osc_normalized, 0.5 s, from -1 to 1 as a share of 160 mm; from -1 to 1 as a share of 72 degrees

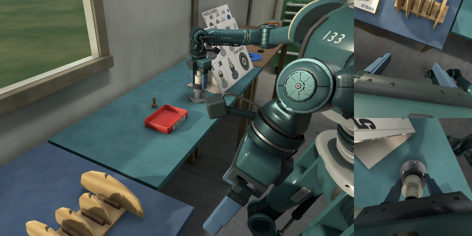R 416 -427 75, -5 -5 -100, -69 72 0, 58. L 333 353 221, 41 2 -91, -24 -96 -13, 110. Base. Camera 363 655 538, 12 -85 -51, -99 -14 -1

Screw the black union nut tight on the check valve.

[-0.002, 0.005, 0.000, 0.006, 0.001, 0.249, -0.32, 0.000, 0.000, 0.000, 0.000, 0.000, 0.000, -1.00, 0.000, 0.000, 0.000]
